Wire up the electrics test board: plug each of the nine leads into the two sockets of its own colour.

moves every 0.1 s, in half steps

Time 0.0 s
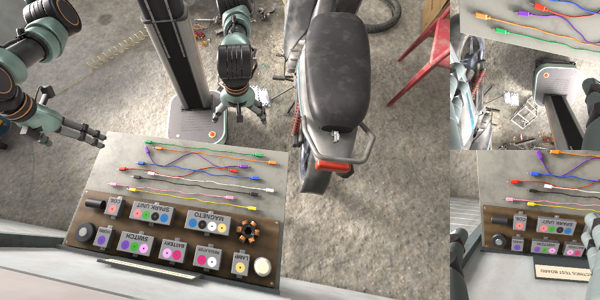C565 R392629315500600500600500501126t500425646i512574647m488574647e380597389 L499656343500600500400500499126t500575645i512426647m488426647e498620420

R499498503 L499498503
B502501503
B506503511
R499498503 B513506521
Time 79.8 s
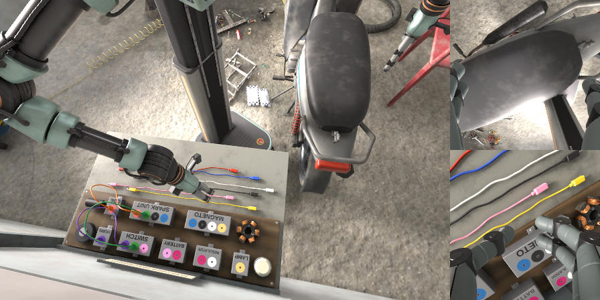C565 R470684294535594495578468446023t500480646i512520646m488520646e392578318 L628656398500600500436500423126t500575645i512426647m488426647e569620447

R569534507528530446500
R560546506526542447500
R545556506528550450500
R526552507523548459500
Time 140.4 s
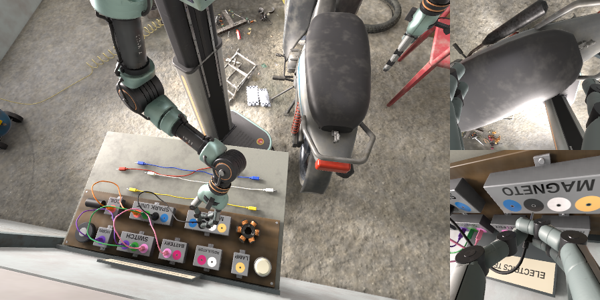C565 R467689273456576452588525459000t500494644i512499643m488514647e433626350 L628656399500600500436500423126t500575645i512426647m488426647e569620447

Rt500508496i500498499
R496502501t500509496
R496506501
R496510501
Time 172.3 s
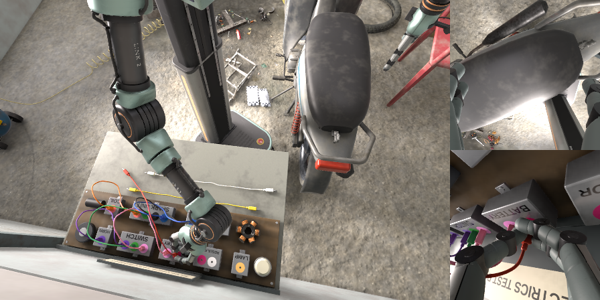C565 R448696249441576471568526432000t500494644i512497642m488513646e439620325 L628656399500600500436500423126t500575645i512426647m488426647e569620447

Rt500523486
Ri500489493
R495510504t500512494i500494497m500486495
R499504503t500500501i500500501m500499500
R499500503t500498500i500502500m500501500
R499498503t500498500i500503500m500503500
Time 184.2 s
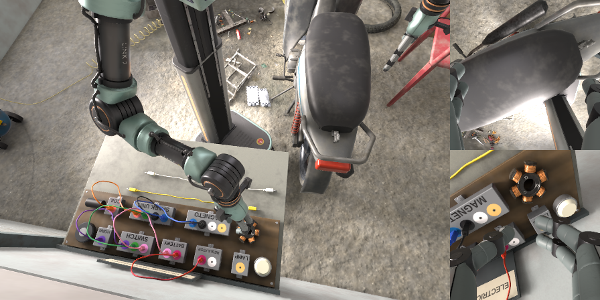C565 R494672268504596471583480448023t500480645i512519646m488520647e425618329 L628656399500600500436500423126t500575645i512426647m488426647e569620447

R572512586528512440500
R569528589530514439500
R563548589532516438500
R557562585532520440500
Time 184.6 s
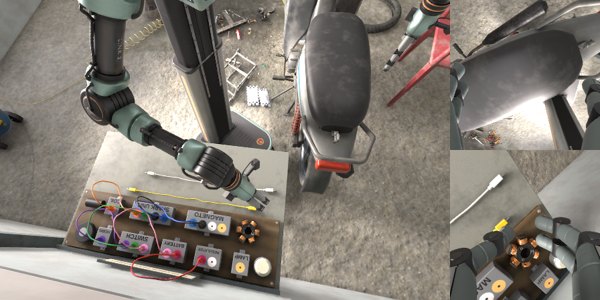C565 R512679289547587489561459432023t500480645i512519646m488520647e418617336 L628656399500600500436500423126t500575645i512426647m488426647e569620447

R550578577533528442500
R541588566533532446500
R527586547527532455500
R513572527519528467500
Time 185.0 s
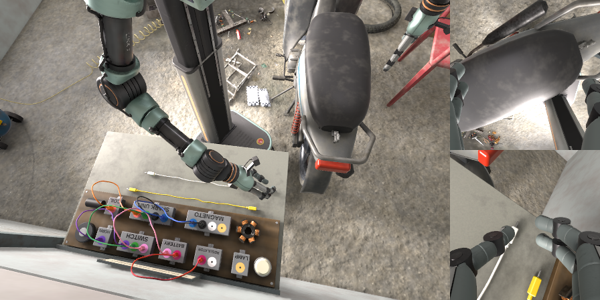C565 R520693300571570493533458415023t500480645i512519646m488520647e422622351 L628656399500600500436500423126t500575645i512426647m488426647e569620447

R503554512512520480500
R500536504505510491500
R498516501501504497500
R499504503
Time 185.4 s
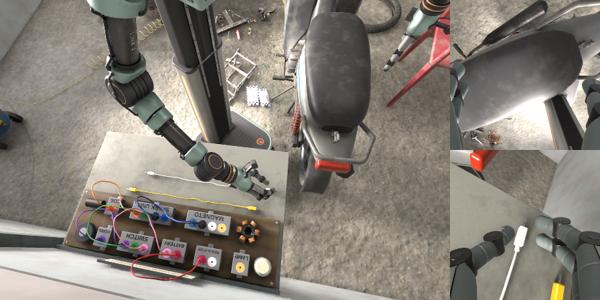C565 R521702301577563490521460411023t500480645i512519646m488520647e425624354 L628656399500600500436500423126t500575645i512426647m488426647e569620447

hold
hold
R498498501
hold
R500506500t500505500i500495500m500495500
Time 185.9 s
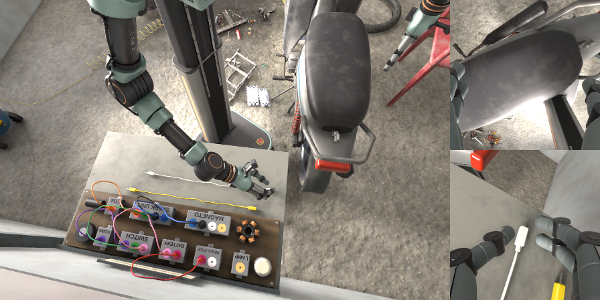C565 R521702302577563490521460411023t500480645i512519646m488520647e425624354 L628656399500600500436500423126t500575645i512426647m488426647e569620447

R500516500501502502500
R500522500501504502500t500505500i500495500m500495500
R498520501t500505500i500495500m500495500
R498514501t500505500i500495500m500495500
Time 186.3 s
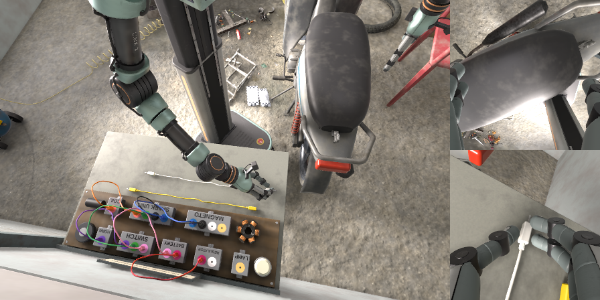C565 R521706301576564489520461410012t500485645i512514647m488515647e428625355 L628656399500600500436500423126t500575645i512426647m488426647e569620447

R498506501t500505500i500495500m500495500
R498504501t500504500i500495500m500495500
Rt500498500i500495500m500500499
R497504499i500495500
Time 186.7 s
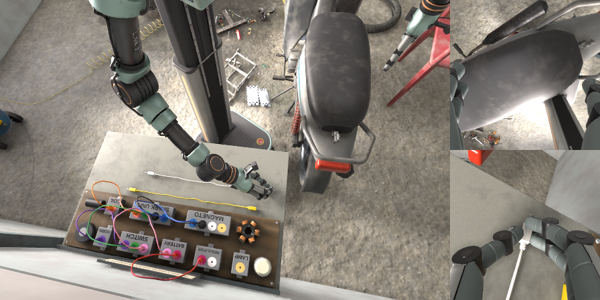C565 R521706301576564488520461410004t500489645i512507647m488513647e429626354 L628656399500600500436500423126t500575645i512426647m488426647e569620447

Rt500505498i500497498m500493497
Rt500516493i500490494m500485494
Rt500525486i500483490m500477490
Rt500525485i500483491m500475488
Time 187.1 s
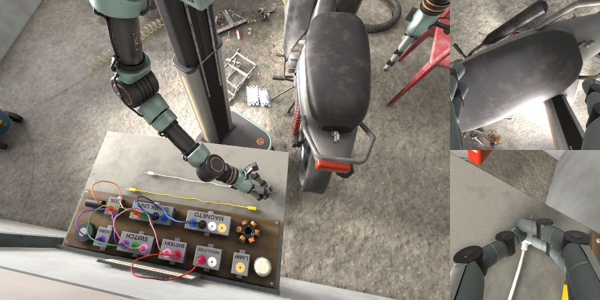C565 R521707301576564489520461410000t500494643i512500643m488513647e429626354 L628656399500600500436500423126t500575645i512426647m488426647e569620447

Ri500487493m500474488
Rt500521487m500473487
hold
hold
R498482501
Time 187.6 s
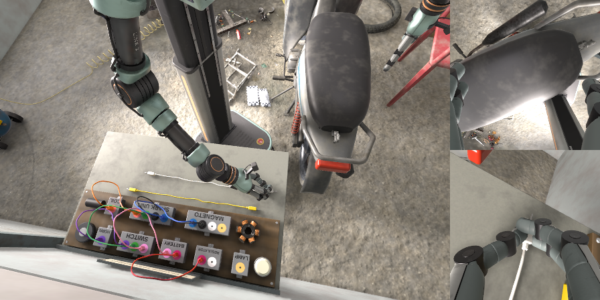C565 R521707301576564488520461410000t500494643i512499642m488513647e429626354 L628656399500600500436500423126t500575645i512426647m488426647e569620447

R497464497497496503500
R493440488488482513500t500519489i500491495m500474488
R484426476478470526500t500514493i500495497m500479491
R471420453470466538500t500508497i500499500m500483494
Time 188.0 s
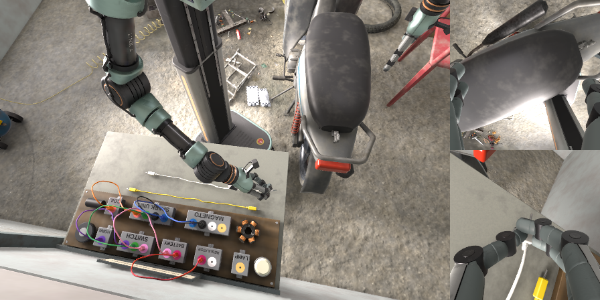C565 R519696299570571491534456417000t500494643i512499642m488513647e423623351 L628656399500600500436500423126t500575645i512426647m488426647e569620447

R460424432466466545500t500507497i500499500m500484494
R452436416466472550500t500509496i500498499m500483493
R446454412467480552500t500513493i500495497m500481491
R443466410470486555500t500516492i500493496m500479490
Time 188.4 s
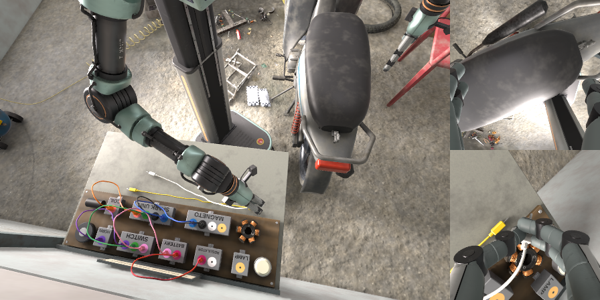C565 R510684284548587486562455435000t500493644i512500643m488513647e419618337 L628656399500600500436500423126t500575645i512426647m488426647e569620447

R443474415473490558500t500518490i500491495m500477489
R440478418476492559500t500520488i500490494m500475487
R440482425478494558500t500522486i500488493m500473486
R439488427480494559500
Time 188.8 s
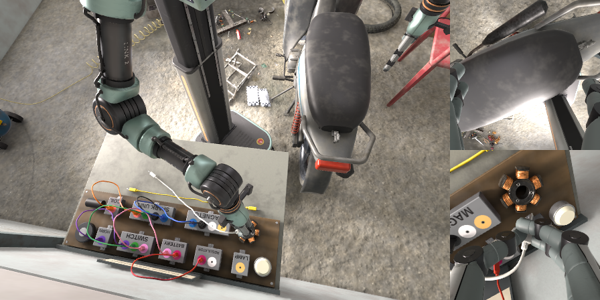C565 R495679264507595469583477448000t500494643i512498642m488513647e428619329 L628656399500600500436500423126t500575645i512426647m488426647e569620447

R438496434483492560500t500522487m500472486
R437510439485490562500
R442526445488490558500
R455538462490490551500
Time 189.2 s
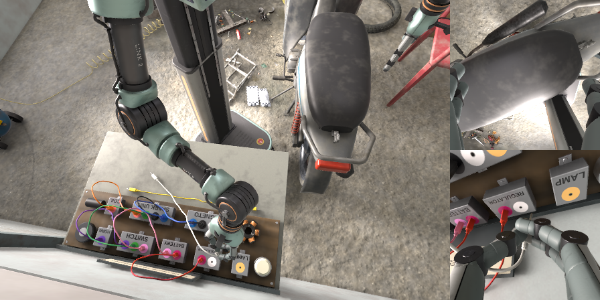C565 R481680249469586459588510454000t500494643i512498642m488513647e441622327 L628656399500600500436500423126t500575645i512426647m488426647e569620447

R470544477492490540500
R480542488495490526500
R488532496497494514500
R494518500t500519489i500491495m500473486
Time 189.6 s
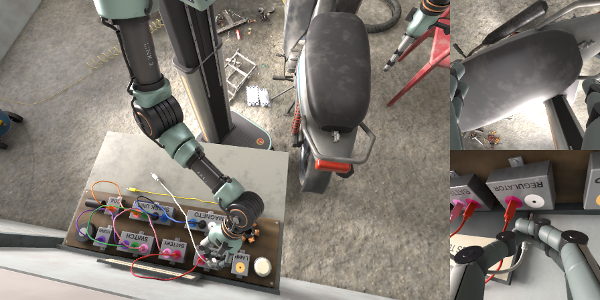C565 R476688245455576453587526458000t500494643i512498642m488513647e449624329 L628656399500600500436500423126t500575645i512426647m488426647e569620447

Rt500513494i500495498m500478490
Rt500508497i500499500m500482492
Rt500507497i500501500m500483492
Rm500484493
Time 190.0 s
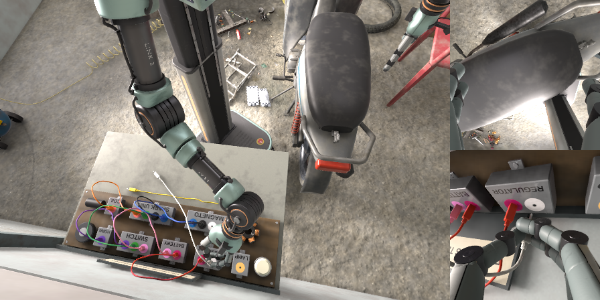C565 R476689245455576453587526458000t500493644i512499643m488513647e450624329 L628656399500600500436500423126t500575645i512426647m488426647e569620447

R501502502t500509496i500499499
R500506500
R500508500497500499500
R500508500
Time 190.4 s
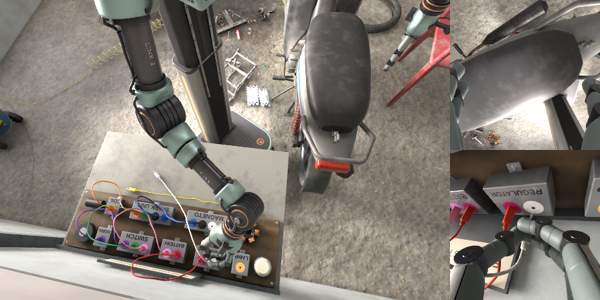C565 R476690245455576453587526458000t500492645i512500643m488512647e450624329 L628656399500600500436500423126t500575645i512426647m488426647e569620447

R498508501
R498508501
R499510503
R501508502
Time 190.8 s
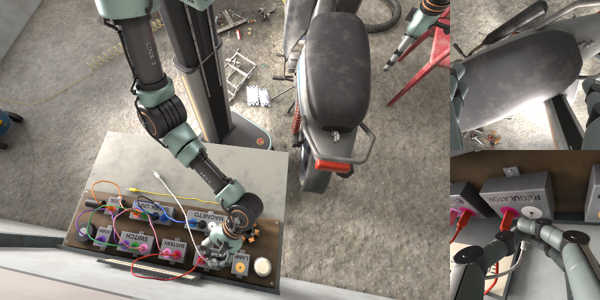C565 R476692245455575452587526458000t500492645i512500643m488512647e451624329 L628656399500600500436500423126t500575645i512426647m488426647e569620447

R499508503
R499510503
R496512501i500498499m500483492
R496512501t500513494i500495498m500481491
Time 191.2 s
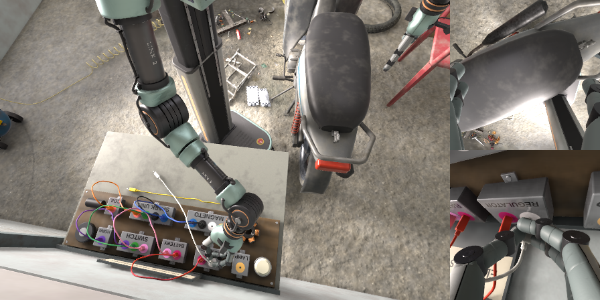C565 R476694245455575452587526458000t500492644i512500643m488512647e452624329 L628656399500600500436500423126t500575645i512426647m488426647e569620447

R496512501t500510495i500497499m500483492
R494514502t500513494i500496498m500481491
R494516500t500516492i500494497m500479490
R494516500t500519490i500492496m500477489
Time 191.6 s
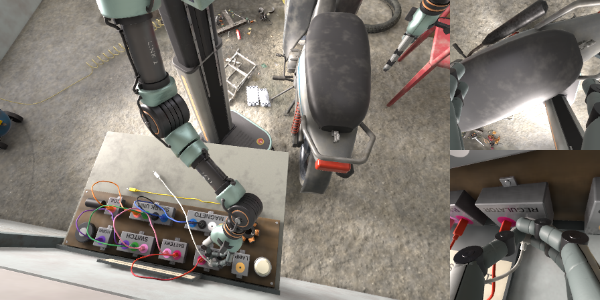C565 R476696245455575452587525458000t500492644i512499643m488512647e453624329 L628656399500600500436500423126t500575645i512426647m488426647e569620447

Rt500521488i500490494m500475487
R494512502t500523486i500489493m500473486
Ri500490494
R494512502
Rt500519490i500492496m500477489
R496506501t500508496i500497498m500490496
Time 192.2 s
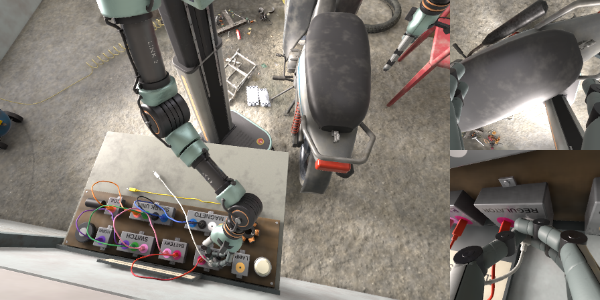C565 R476696245455575451587525458000t500493644i512497642m488512647e453624329 L628656399500600500436500423126t500575645i512426647m488426647e569620447

R498502501t500499500i500501500m500501500
R498498501t500498500i500502500m500502500
R498496501t500498500i500503500m500503500
R499494503t500497500i500504500m500504500
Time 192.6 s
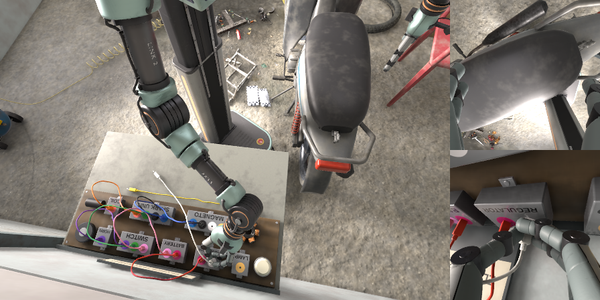C565 R476696245455575452587526458000t500490644i512499642m488515647e453624329 L628656398500600500436500423126t500575645i512426647m488426647e569620447

R501492504t500490501i500515503m500508500
R508482510t500490501i500516504m500506500
R512468521502500499500i500515504m500502500
R512452536509492501500i500509502
